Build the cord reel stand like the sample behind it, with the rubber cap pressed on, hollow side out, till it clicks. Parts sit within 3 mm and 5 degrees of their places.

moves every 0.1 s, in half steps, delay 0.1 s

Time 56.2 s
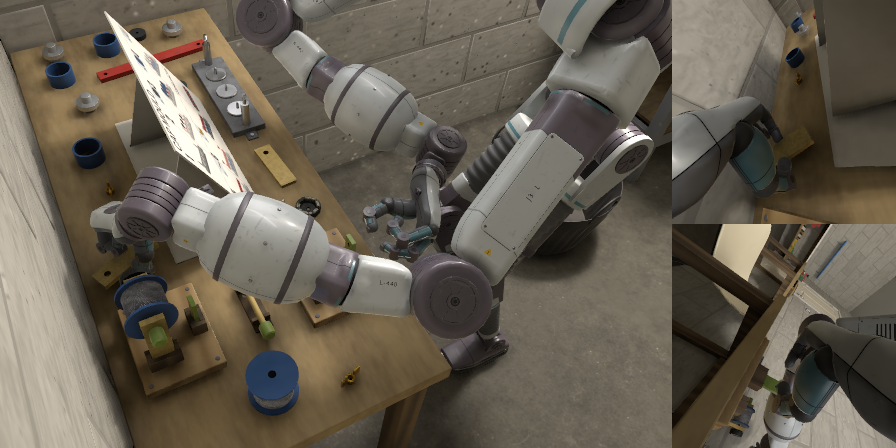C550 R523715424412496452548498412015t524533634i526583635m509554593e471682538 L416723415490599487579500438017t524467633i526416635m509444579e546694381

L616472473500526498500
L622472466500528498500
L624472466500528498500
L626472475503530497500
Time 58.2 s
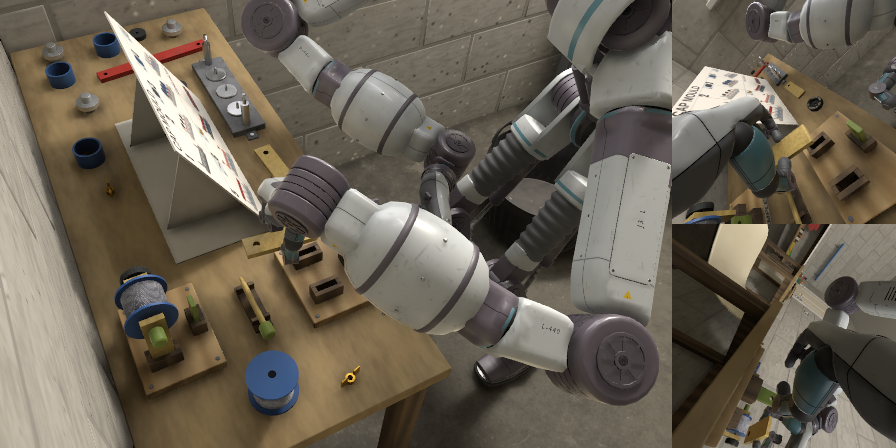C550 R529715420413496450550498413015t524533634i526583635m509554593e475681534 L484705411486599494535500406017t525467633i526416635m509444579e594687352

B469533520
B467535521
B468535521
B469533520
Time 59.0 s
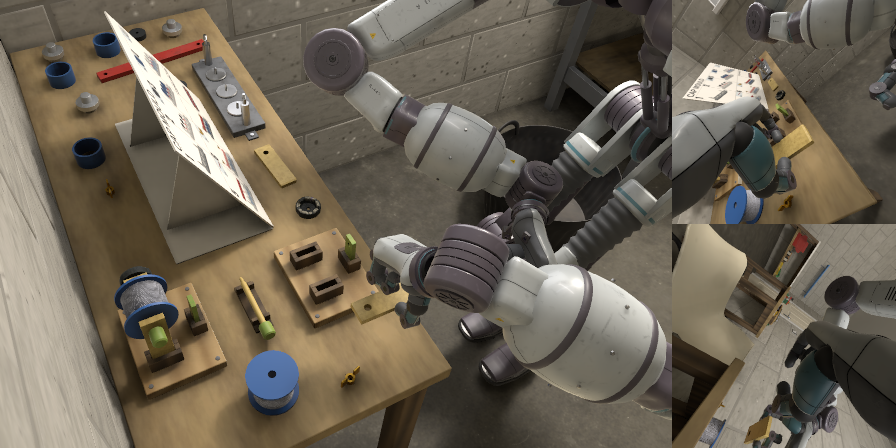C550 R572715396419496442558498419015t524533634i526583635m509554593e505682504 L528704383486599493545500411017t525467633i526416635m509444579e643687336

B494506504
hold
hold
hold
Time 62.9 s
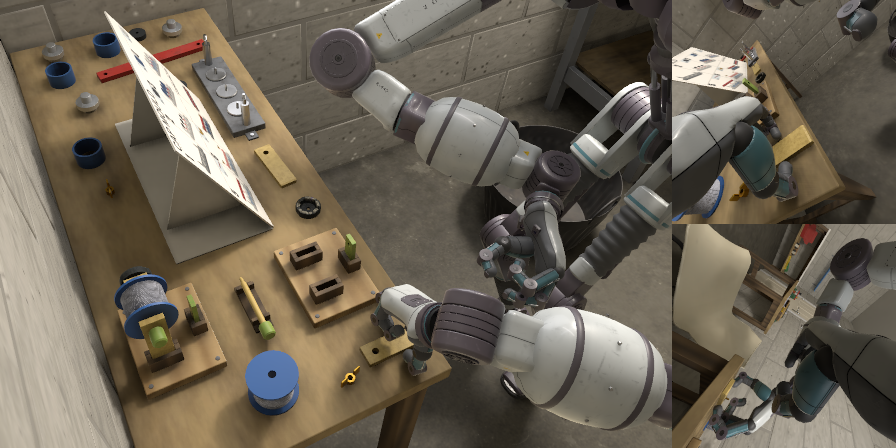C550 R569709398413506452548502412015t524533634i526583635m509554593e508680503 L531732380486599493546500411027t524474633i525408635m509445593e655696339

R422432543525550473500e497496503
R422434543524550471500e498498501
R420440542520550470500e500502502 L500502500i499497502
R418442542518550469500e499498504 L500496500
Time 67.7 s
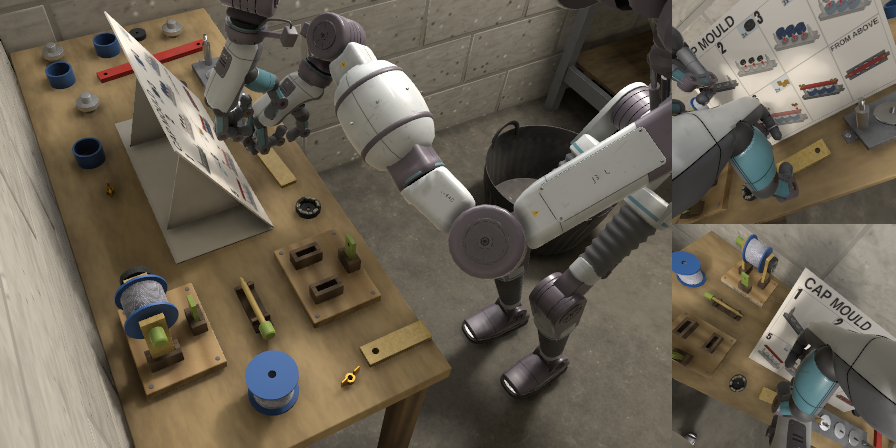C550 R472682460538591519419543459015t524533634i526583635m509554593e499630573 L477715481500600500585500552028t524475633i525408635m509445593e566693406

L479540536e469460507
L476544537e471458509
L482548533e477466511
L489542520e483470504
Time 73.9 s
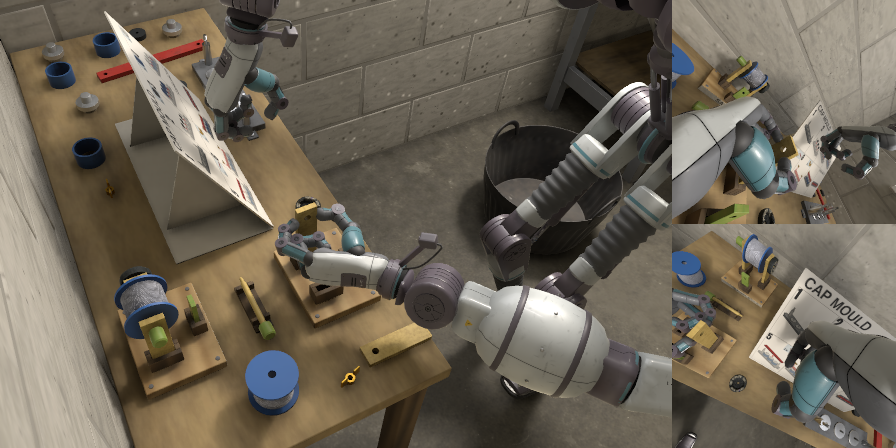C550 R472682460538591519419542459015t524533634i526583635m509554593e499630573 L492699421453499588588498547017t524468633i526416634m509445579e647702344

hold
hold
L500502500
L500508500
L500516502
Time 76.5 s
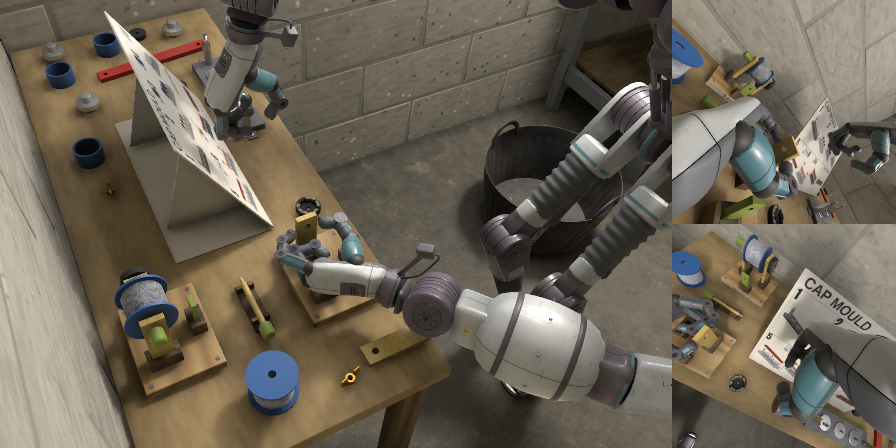C550 R472682460538591519419542459015t524533634i526583635m509554593e499630573 L492705421453499588588498547024t525473633i525411635m509446587e647703346

L525498457m500499504
L534494445493494494500
L540488444486482490500
L542482457477472484500e573520514
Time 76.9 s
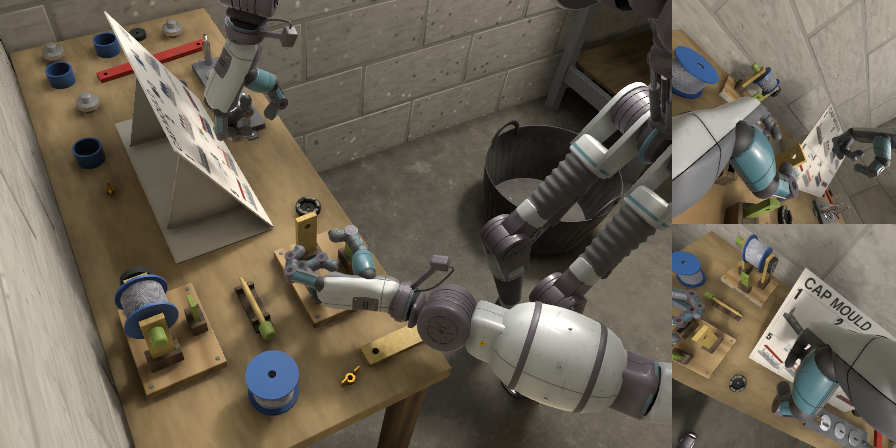C550 R472682460538591519419543459015t524533634i526583635m509554593e499630573 L497704412450504587586497550027t524475633i525409635m509446592e653698341

L540480471468464478500
L534474478465458473500
L533480481466456469500
L529482482471456466500
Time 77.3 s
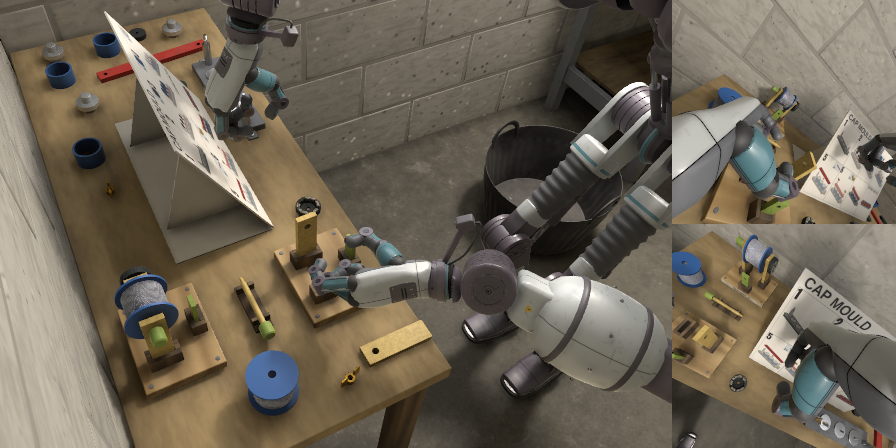C550 R472682460538591519419542459015t524533634i526583635m509554593e499630573 L505701405433530568570497571027t524475633i525409635m509446592e665704345

L527486484474456465500e451516515
L525490483474456463500
L525492483477456459500
L525498483480456456500
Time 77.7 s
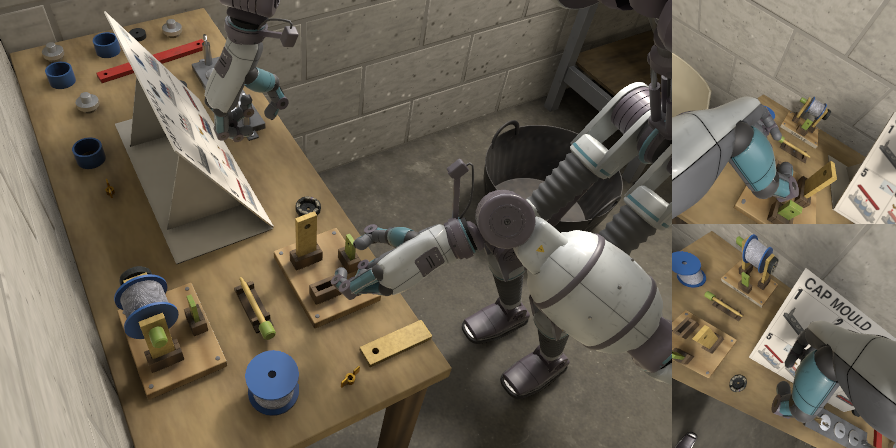C550 R472682460538591519419543459015t524533634i526583635m509554593e499630573 L510700400427557538545497589027t524475633i525409635m509446592e658708349

L525502483484456455500e384510529
L519504488488464464500e401504525
L510502494493478478500
L505502497495490486500
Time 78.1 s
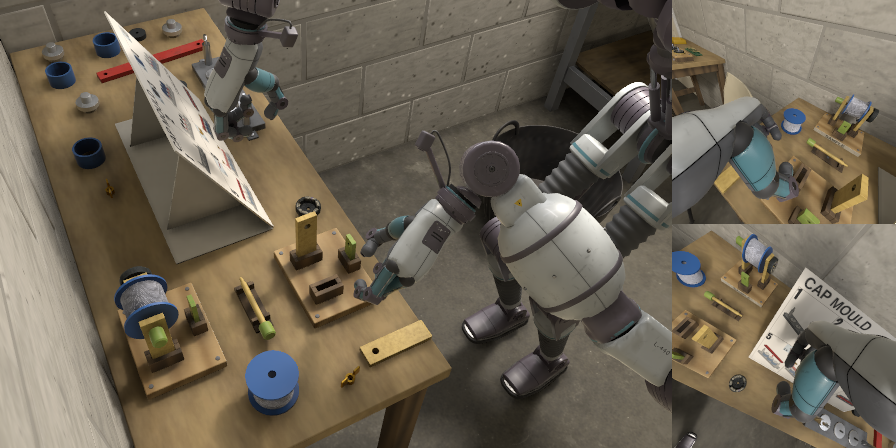C550 R472682460538590519419543459015t524533634i526583635m509554593e499630573 L515701396438577514519497598027t524475633i525409635m509446592e639710354

L502502499498496491500
L502502499499496494500
L502502499499494496500
L502500499499494496500
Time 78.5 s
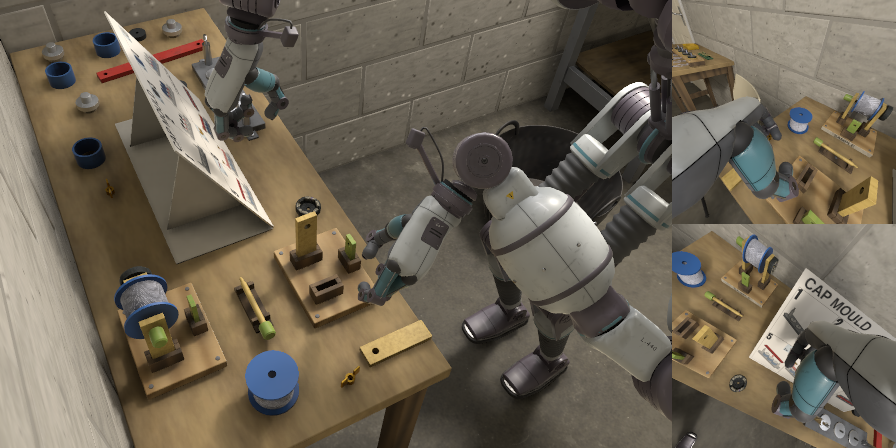C550 R472682460538591519419542459015t524533634i526583635m509554593e499630573 L516702395442580511515498599027t524475633i525409635m509446592e634710355

L502502499499496494500
L502502499499496494500
L502502499499496496500
L502502499499496496500
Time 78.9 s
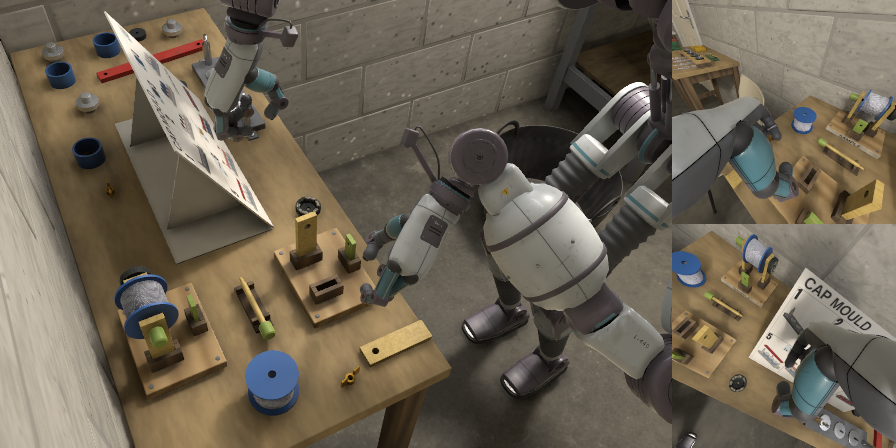C550 R472682460538591519419542459015t524533634i526583635m509554593e499630573 L517702394444582509512498599027t524475633i525409635m509446592e632710356

L503502497499496496500
L503502497499494494500
L502500499499494494500
L493494513499500496500e472458471
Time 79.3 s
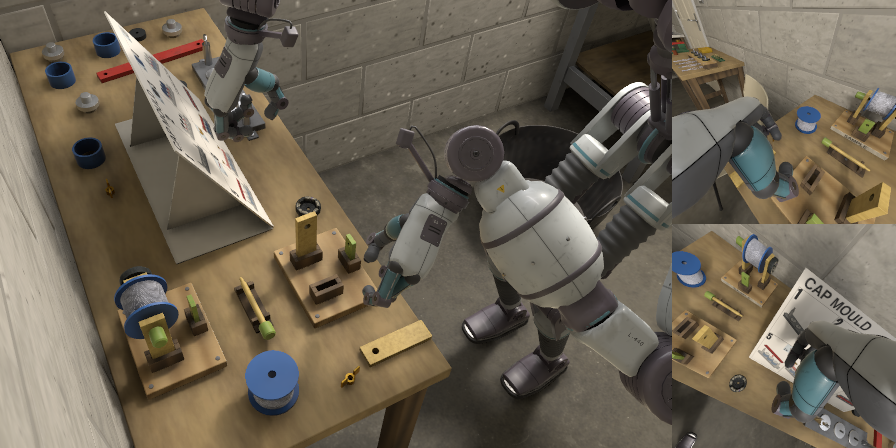C550 R472682460538591519419542459015t524533634i526583635m509554593e499630573 L518702394447584506508498600027t524475633i525409635m509446592e630711357

L486492523e460406428
L492494515499500498500e455368407
L506504493499496494500e467356408
L519510474500490490500e478360421
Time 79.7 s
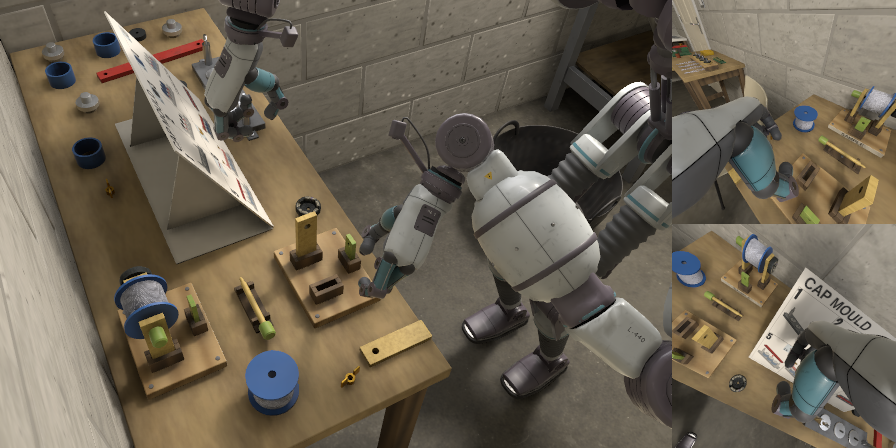C550 R472682460538590519419543459015t524533634i526583635m509554593e499630573 L516702397448585505507499600027t524475633i525409635m509446592e623695346

L521510472501486486500e481400450
L516508483502486484500e470418472
L512508493502486484500e459406475
L511506490502486484500e458398477
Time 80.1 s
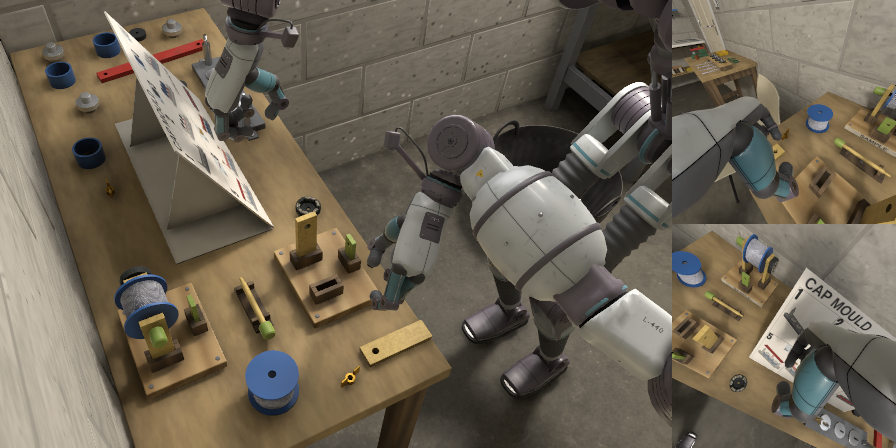C550 R472682460538591520419543459015t524533634i526583635m509554593e499630573 L520704392455589500498499600027t524475633i525409635m509446592e618673335

L511508490502486482500e462410487
L514508487503484480500e460414494
L523516481503474470500e453402499
L535526474506466460500e454402501
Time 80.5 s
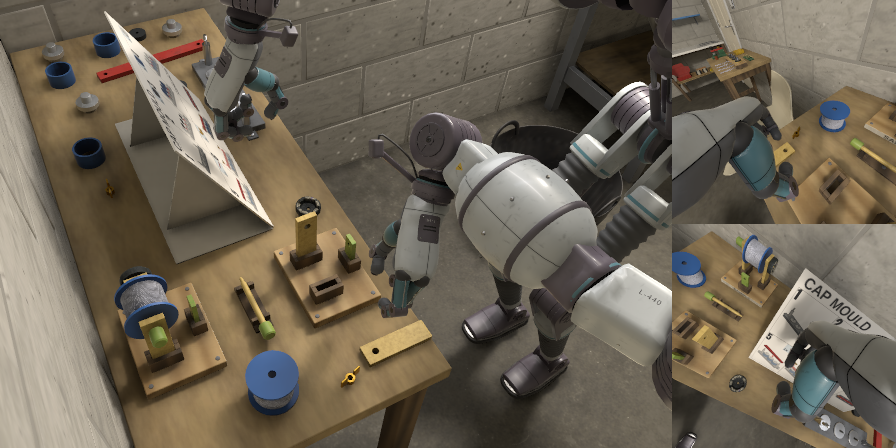C550 R472682460538591519419542459015t524533634i526583635m509554593e499630573 L523706390464593497488498599027t524475633i525409635m509446592e610654332

L541530469510460457500e464418506
L544534470512462460500e481446502
L537526476510470467500e487462503
L525518483508480477500e489468503
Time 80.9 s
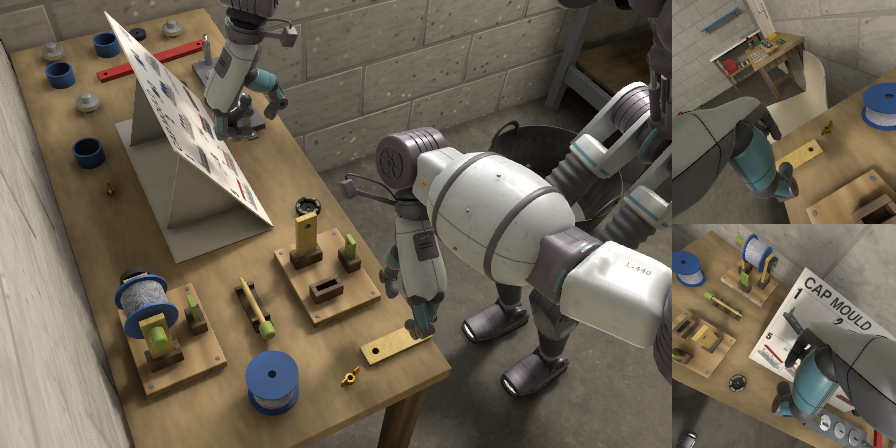C550 R472682460538591519419543459015t524533634i526583635m509554593e499630573 L533713384493600498460499592027t524475633i525409635m509446592e603638332

L512508493e491478504
hold
L500500500
hold
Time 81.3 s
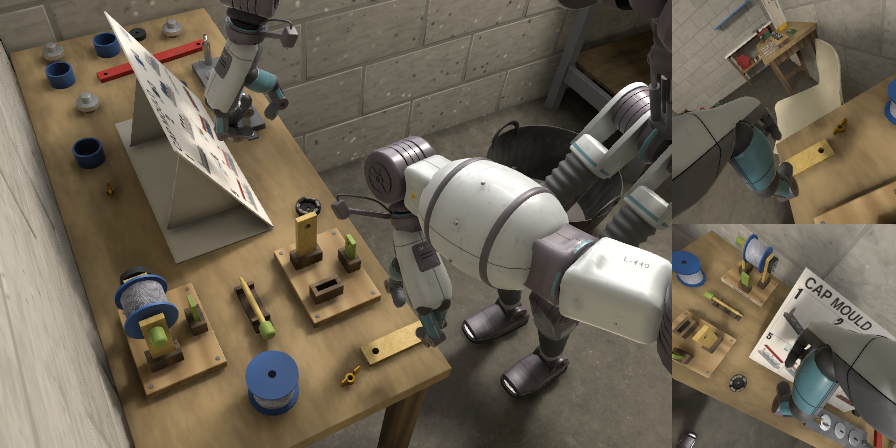C550 R472682460538591519419543459015t524533634i526583635m509554593e499630573 L536715382500600500454500589027t524475633i525409635m509446592e602634333

L499502498
L495508497e495494503
L487516495e488484505
L473528491e474474514
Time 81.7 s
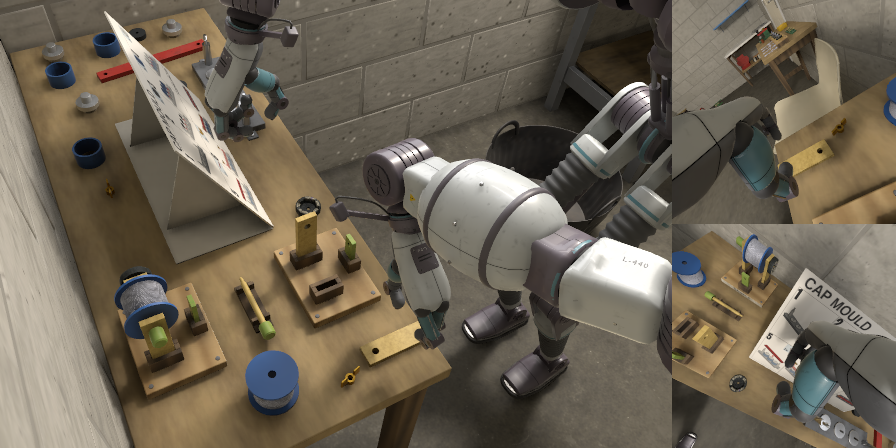C550 R472682460538591519419542459015t524533634i526583635m509554593e499630573 L535715382500600500454500589027t524475633i525409635m509446592e601633333

L465540485e467468519
L461544484e469482519
L468546486e475506517
L482544491e485520511
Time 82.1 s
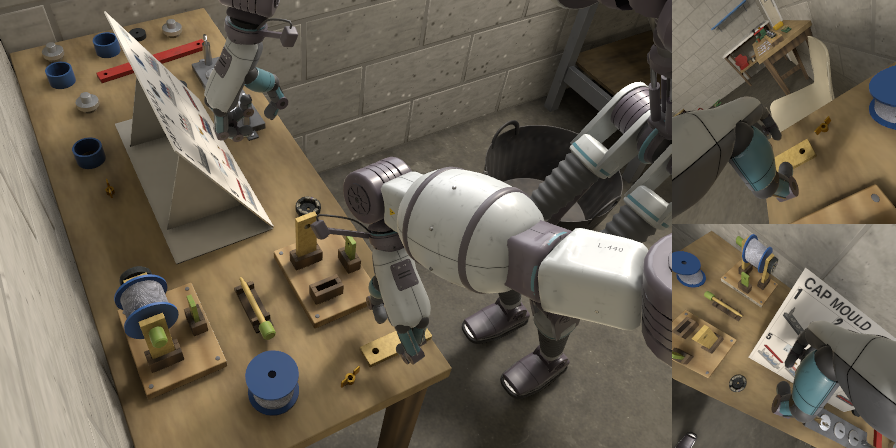C550 R472682460538591519419542459015t524533634i526583635m509554593e499630573 L528723379500600500454500589027t524475633i525409635m509446592e595629336

L493540494e492522506
L498530500e495518505
L500524502e497514503
L500516500
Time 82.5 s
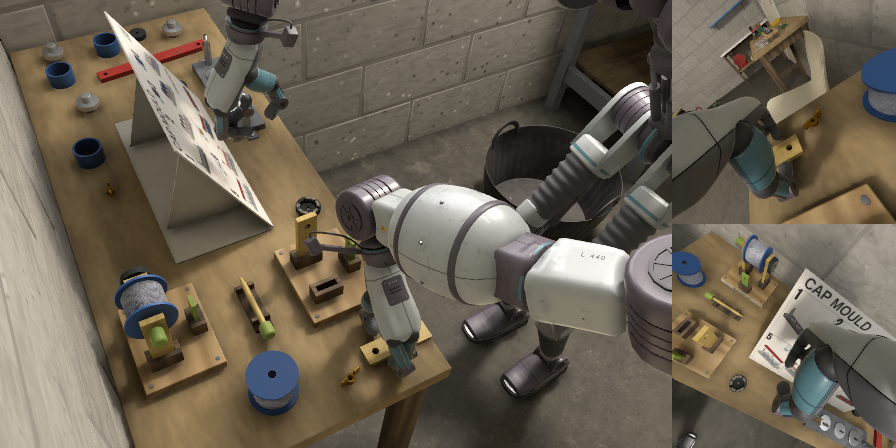C550 R472682460538591519419542459015t524533634i526583635m509554593e499630573 L526731378500600500454500589027t524475633i525409635m509446592e593632338

L500510500
Li500500501
hold
Li500499502
hold
Lt500498500i500500501
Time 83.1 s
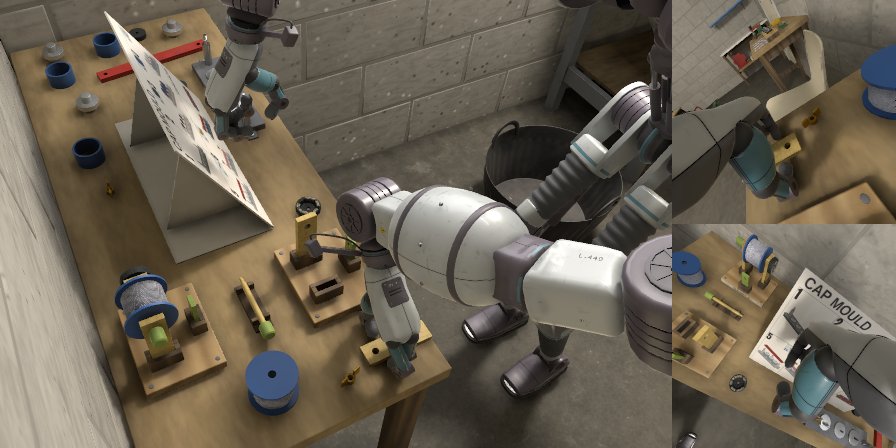C550 R472682460538591519419542459015t524533634i526583635m509554593e499630573 L526732378500600499454500589027t524475633i525409634m509446592e593634338

Lt499495500i500504501
Lt500492500i501508501
Lt500489500i501511501
Lt500501500i500500501
Lt500500499i500499500m500500498
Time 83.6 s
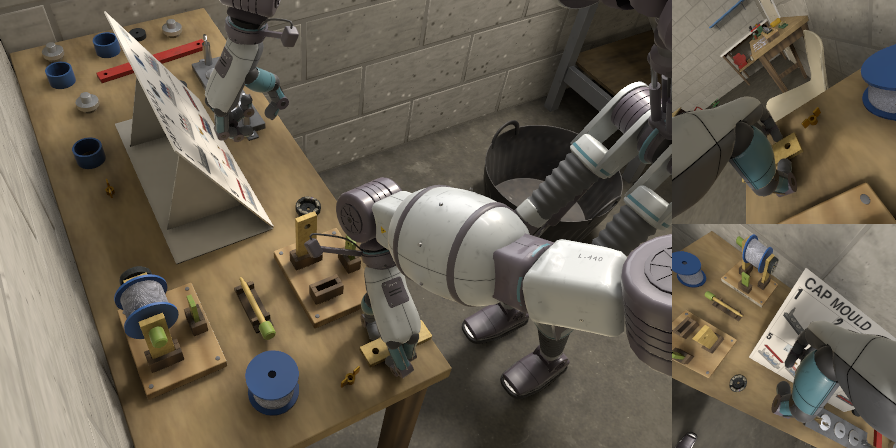C550 R472682460538591519419542459015t524533634i526583635m509554593e499630573 L526732378499600499454501589017t524468633i525415634m509446592e593634338

Lt500498498i500502498m500501496
Lt501496499i501504499
Lt501494499i501505499m500500496
Li501505500m500500496
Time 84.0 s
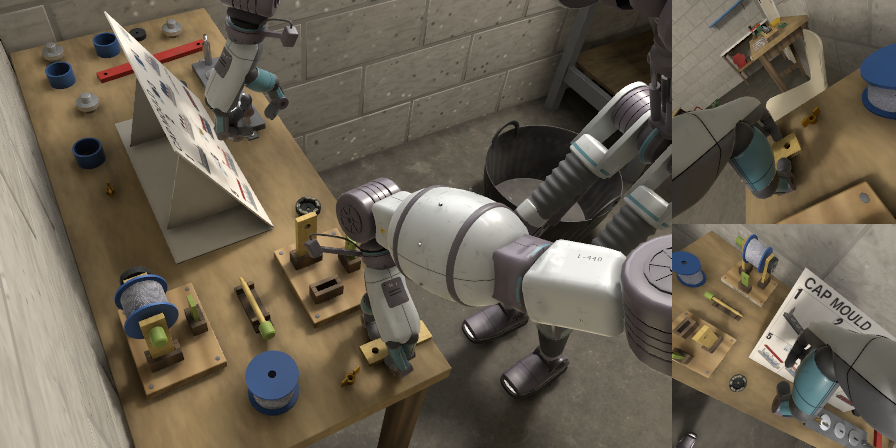C550 R472682460538591519419542459015t524533634i526583635m509554593e499630573 L526732378499600499454500589017t524468632i526415633m509446590e593634338

Li500505500m500500496
Lm500500496
Lt500494499m500500496
hold
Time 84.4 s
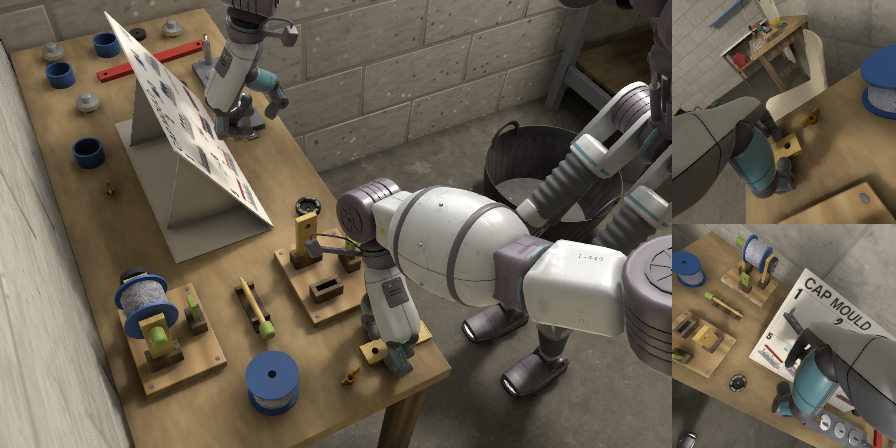C550 R472682460538591519419542459015t524533634i526583635m509554593e499630573 L526732378499600500454500589016t524467632i526416634m509446584e593634338

L500502500m500499497
L500498500
L500490500
L500478500t501494498i501507498m500499498
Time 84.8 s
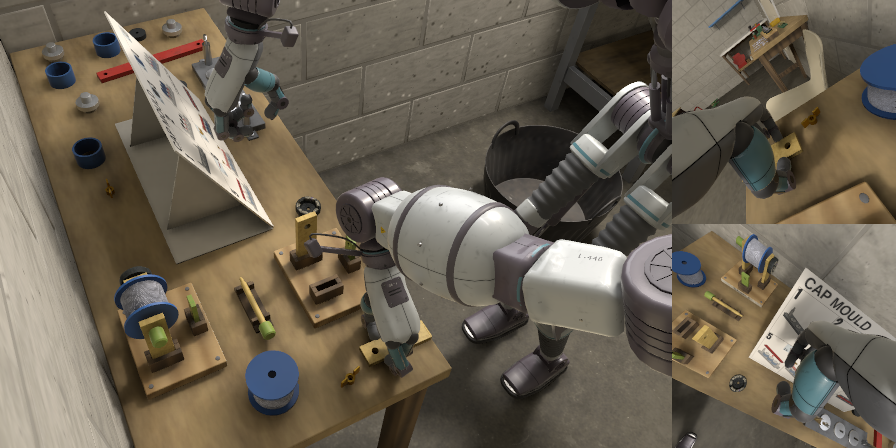C550 R472682460538591519419542459015t524533634i526583635m509554593e499630573 L526732378499600500454500589016t524467633i526415634m509445581e593634338

L500460502499502504500
L498450508496506509500e505468495
L494450515490516522500
L490458522488526534500
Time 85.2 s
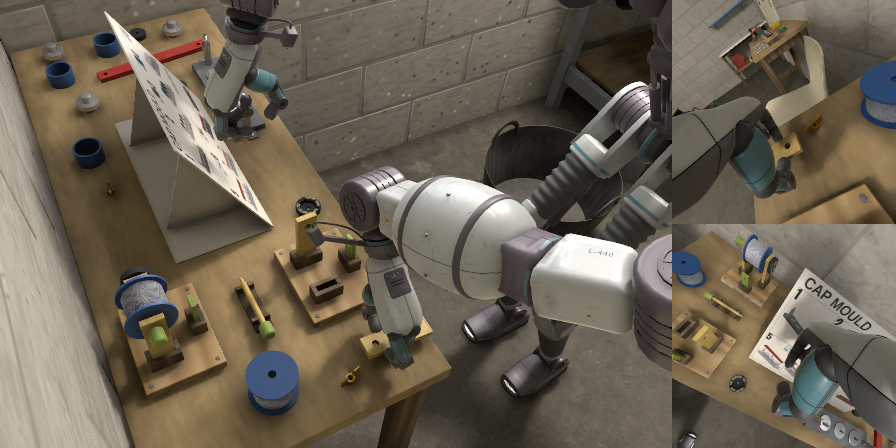C550 R472682460538591519419543459015t524533634i526583635m509554593e499630573 L526725379497600499456500590017t524467633i526416634m509444578e594630337

L488464526486532540500
L486468525488534542500e522480487
L486470525491538543500e533494481
L486472525493540544500e556522466
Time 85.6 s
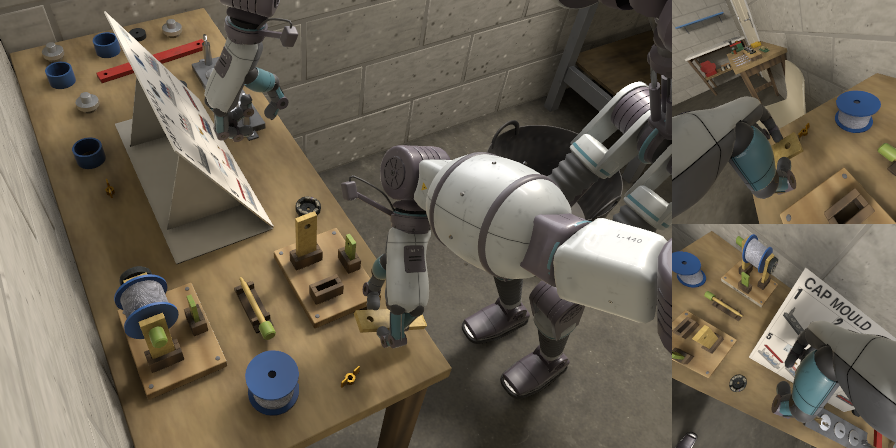C550 R472682460538591519419543459015t524533634i526583635m509554593e499630573 L522717383470595493476500597017t524467633i526416634m509444578e598625334

L485474521497540545500e575556461
L483476519501540546500e590570460
L483476519504540544500e603574459
L483478519506542543500e612574464
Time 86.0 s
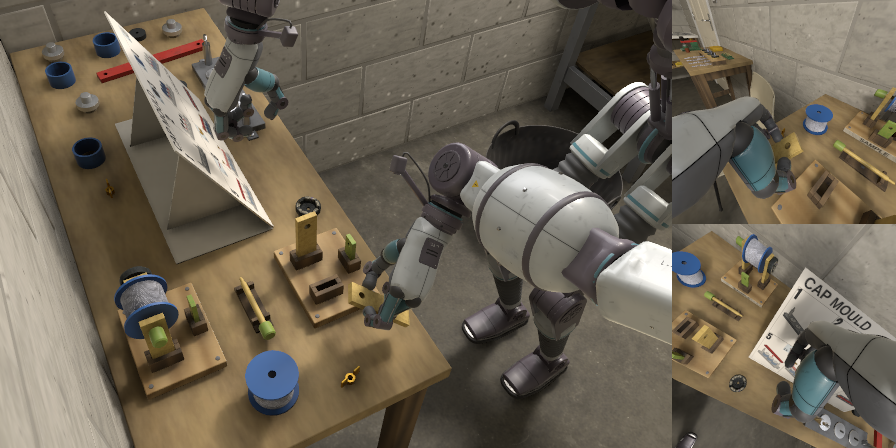C550 R472682460538591519419542459015t524533634i526583635m509554593e499630573 L517711388442582503504500600017t524467633i526416634m509444578e611633328

L481478518510542544500e621574470
L478478513512544542500e625570477
L478478513517544541500e621566484
L479482511519544540500e611562492
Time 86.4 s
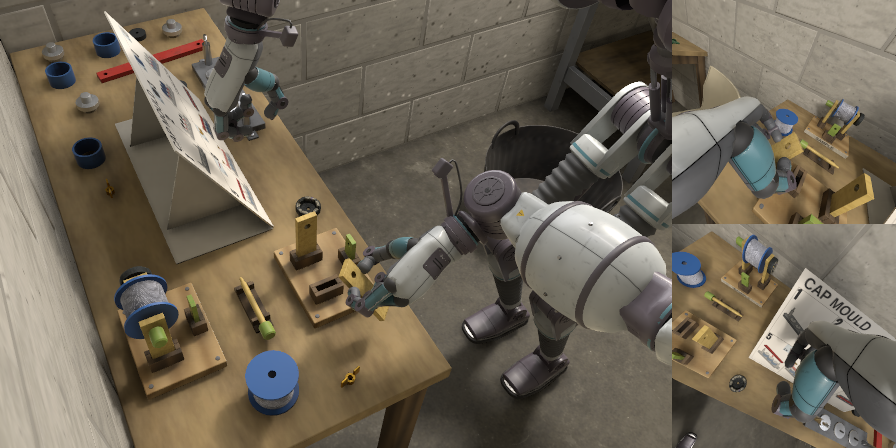C550 R472682460538591519419542459015t524533634i526583635m509554593e499630573 L512705394426562526533500594017t524467633i526416634m509444578e633646322

L476480513522544538500e598564501
L477482511522544536500e583564508
L482488508522538528500e559558512
L484492504520530521500e538548513
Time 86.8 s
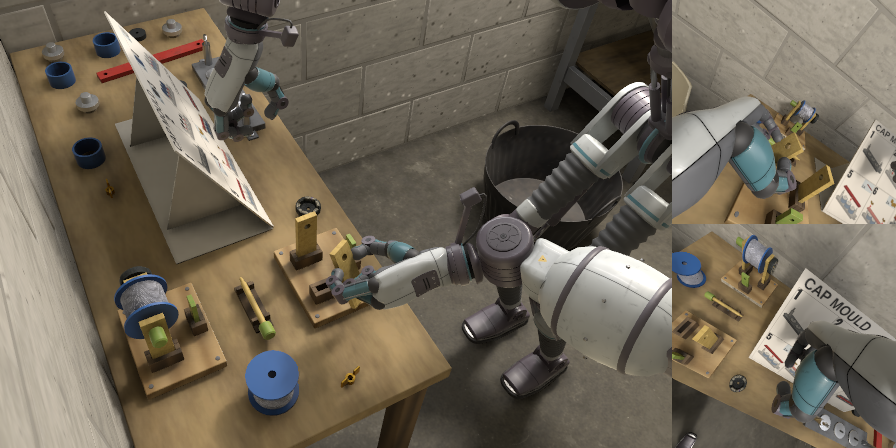C550 R472682460538591519419542459015t524533634i526583635m509554593e499630573 L507699399426538556560500580017t524467633i526416634m509444578e651659322

L484490506516524518500e527554517
L482492506517524516500e526576527
L482492508519526515500e526596537
L482490506521528515500e520602546
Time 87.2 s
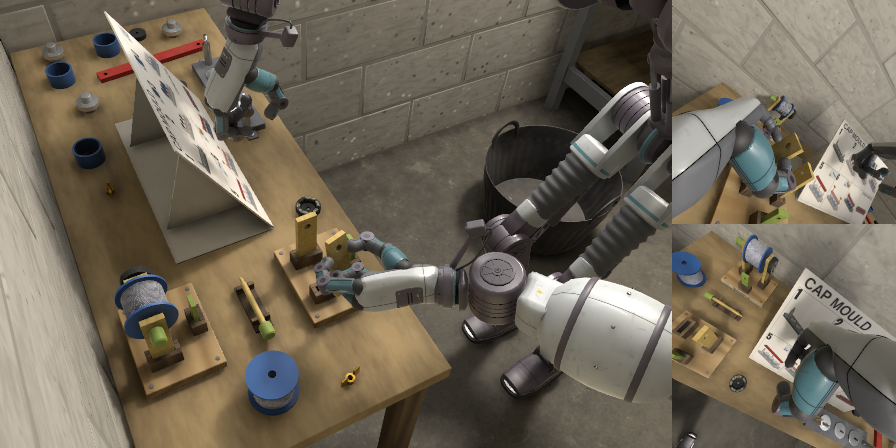C550 R472682460538591519419542459015t524533634i526583635m509554593e499630573 L505697401434523571573500568017t524467633i526416634m509444578e657669325

L482492506521528515500
L482502506519524513500
L486510505516520510500
L493516502511510507500e497556536
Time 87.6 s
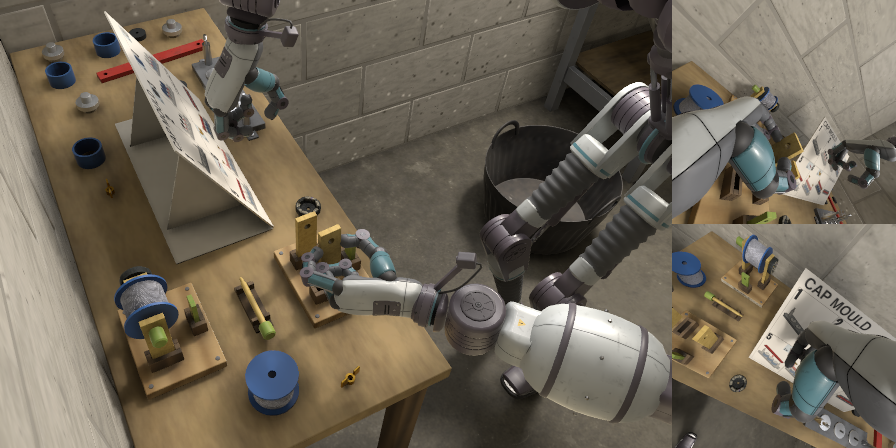C550 R472682460538591519419542459015t524533634i526583635m509554593e499630573 L502694404450505586587500550017t524467633i526416634m509444578e659688334

L496514499
L500508500
L500504500
hold
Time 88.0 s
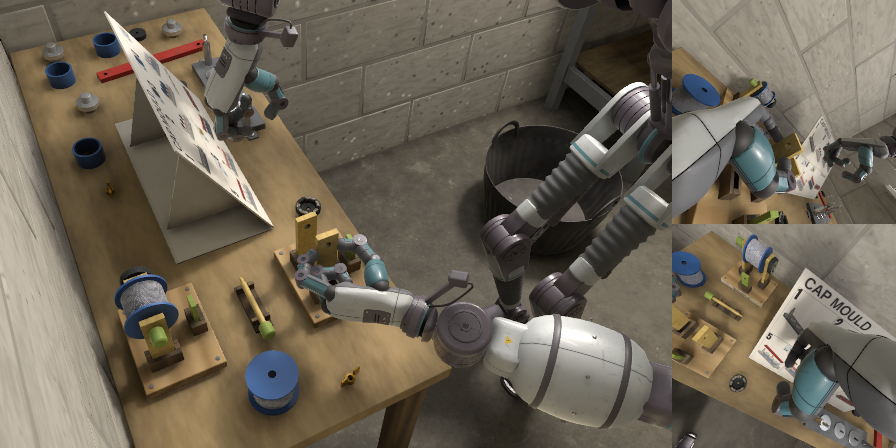C550 R472682460538591519419542459015t524533634i526583635m509554593e499630573 L501697404454499589589500546017t524467633i526416634m509444578e659695338

hold
L500502500
hold
L502508499
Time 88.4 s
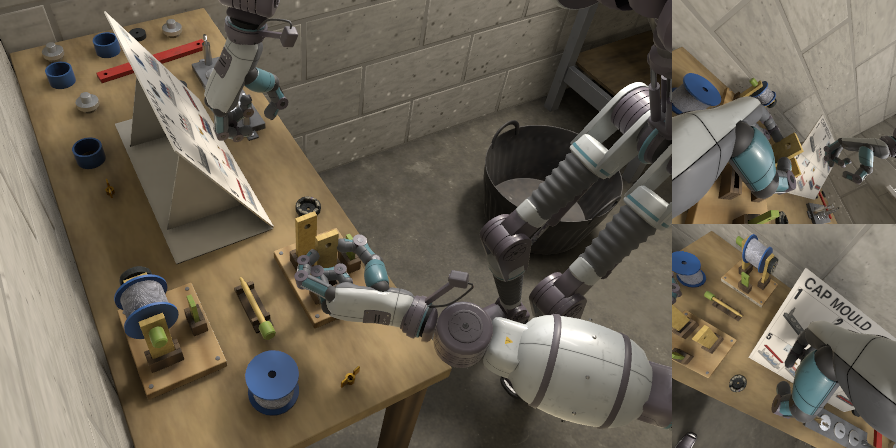C550 R472682460538591519419542459015t524533634i526583635m509554593e499630573 L501697404454499589589500546017t524467633i526416634m509444578e659695339

L502510499499498498500
L502514499
L502512499e501494496
L502514500
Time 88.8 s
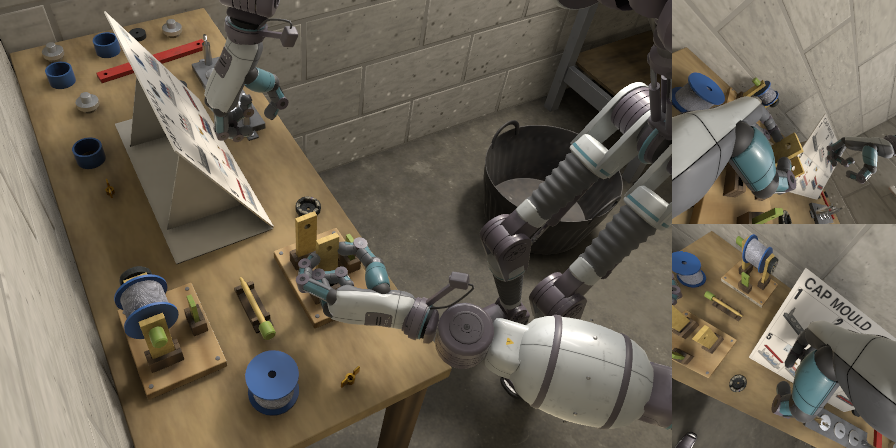C550 R472682460538591519419542459015t524533634i526583635m509554593e499630573 L501699404453500588588500547017t524467633i526416634m509444578e659695339

L500510500
L500508500
L500506500
hold
